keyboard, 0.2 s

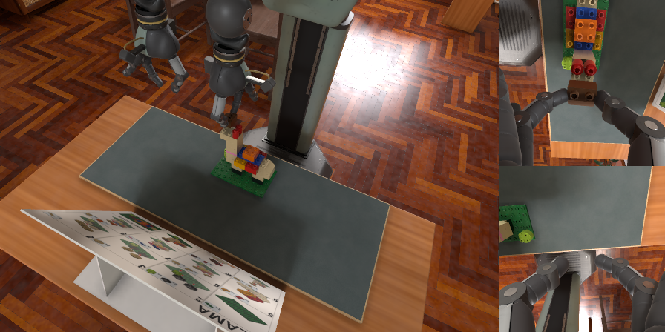R -176 463 581, 0 100 -1, -89 1 46, 28, tips 0 -24 144, 23 99 132, 0 22 146, -23 102 130. L -24 480 499, -1 100 0, -46 -1 -89, 25, tips 0 22 144, 23 -88 141, 0 -21 146, -23 -79 145. Base. Camera 688, 4 80 59, 100 -5 0

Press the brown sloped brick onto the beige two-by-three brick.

L> a1 f5 i1 l2 x15
